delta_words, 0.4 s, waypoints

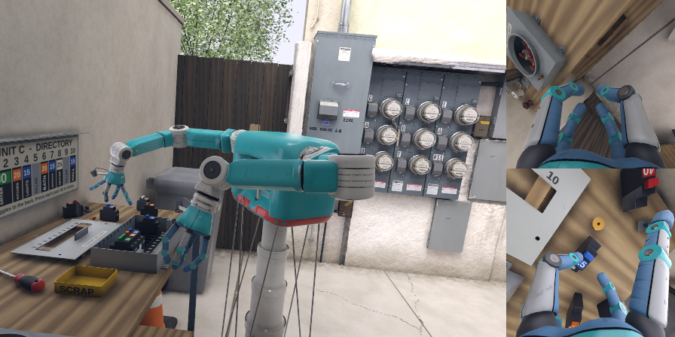R -584 419 1380, -23 97 4, 15 -1 99, 34, tips 0 -24 123, 95 0 110, 0 24 123, -94 0 110. L -136 337 674, -32 90 -28, 0 29 96, 27, tips 0 21 123, 21 0 123, 0 -20 123, -21 0 123. Base. Camera 521, 1 17 99, 100 -9 0

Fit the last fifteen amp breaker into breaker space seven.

R right 1 down 37 near 5 ccw 1 close 1t500500500i502500498m500500500r497500497 L right 0 open 1t500501499i500500500m500500500r500500500 B500500500
